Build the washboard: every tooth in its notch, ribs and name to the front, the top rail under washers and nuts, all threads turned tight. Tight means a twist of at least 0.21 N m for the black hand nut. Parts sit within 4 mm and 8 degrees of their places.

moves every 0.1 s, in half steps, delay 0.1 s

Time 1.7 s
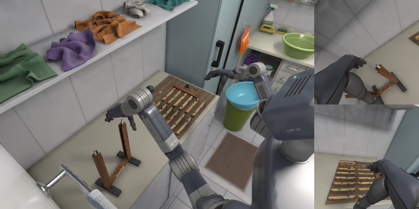C545 R578679468455589493453483586096t515488623i521606624m504606625r487607622l472604602e646688399 L465669394500600500583500444096t515512623i521394624m504394625r487393622l472396602e526673344

R528548537494538536500e493536434
R534548534495540538500e488536432
R538546533497544539500e480536433
R539546531498546541500e473536433
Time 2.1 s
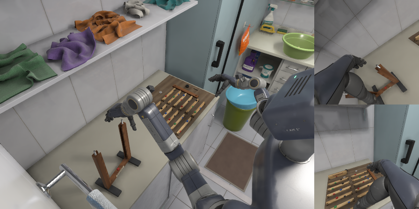C545 R584689477431573505485479597096t515488623i521606624m504606625r487607622l472604602e645696384 L465669394500600500583500444096t515512623i521394624m504394625r487393622l472396602e526673344

R543546529499548543500e466534436
R548542527501550544500e456534439
R551542524503552544500e450532444
R551542518504554545500e440530447
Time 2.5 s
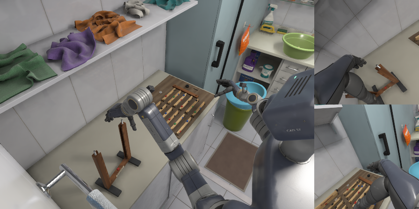C545 R594699486418544537533483593096t515488623i521606624m504606625r487607622l472604602e637704370 L465669394500600500583500444096t515512623i521394624m504394625r487393622l472396602e526673344

R546542511504552545500e434526454
R535540502505546543500e429522464
R514538497501538538500e430520472
R489536493497526533500e434516484
